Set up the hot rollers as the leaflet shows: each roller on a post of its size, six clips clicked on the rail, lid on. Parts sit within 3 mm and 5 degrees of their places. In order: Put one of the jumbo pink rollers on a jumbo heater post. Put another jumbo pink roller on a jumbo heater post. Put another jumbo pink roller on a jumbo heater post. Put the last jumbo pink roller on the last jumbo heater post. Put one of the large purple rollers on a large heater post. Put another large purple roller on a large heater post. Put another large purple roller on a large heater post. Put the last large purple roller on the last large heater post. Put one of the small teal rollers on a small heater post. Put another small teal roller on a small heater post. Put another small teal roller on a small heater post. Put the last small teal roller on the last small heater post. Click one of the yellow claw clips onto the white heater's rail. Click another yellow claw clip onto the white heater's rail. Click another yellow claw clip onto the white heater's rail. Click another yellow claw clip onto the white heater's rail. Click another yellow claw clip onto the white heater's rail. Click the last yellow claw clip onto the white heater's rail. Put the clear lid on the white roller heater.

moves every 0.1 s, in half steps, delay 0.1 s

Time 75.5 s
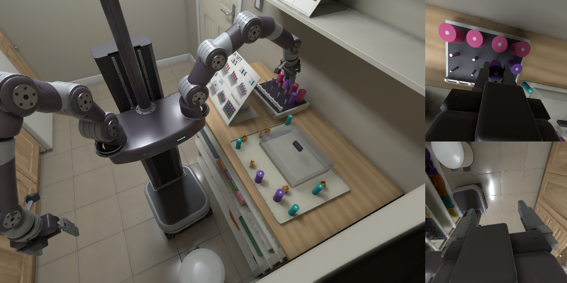C552 R377676291500600500414500450094e388571341 L601675488526596513544500410031e530588453

L500528502
L500538500
L498546500
L498542500
L498528500
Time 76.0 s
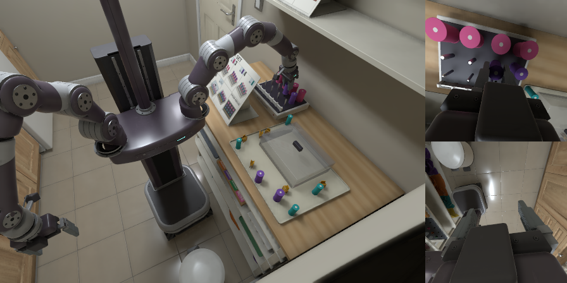C552 R377676292500600500414500450094e388571341 L601684488526596513544500410031e533592454

L498514500
hold
hold
L498498500500502500512
hold
